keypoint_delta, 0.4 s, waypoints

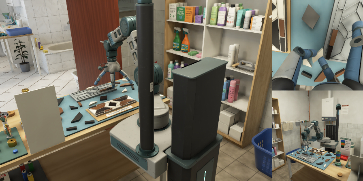R -169 588 1389, -1 100 -1, -2 1 100, 13, tips 0 -16 158, 116 0 144, 0 16 158, -116 0 144. Base. Camera 1510, -1 42 91, 100 3 0

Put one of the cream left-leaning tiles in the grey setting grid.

R399501528492500514501500488t500502499i500500500m500496498r500500500 B500500500
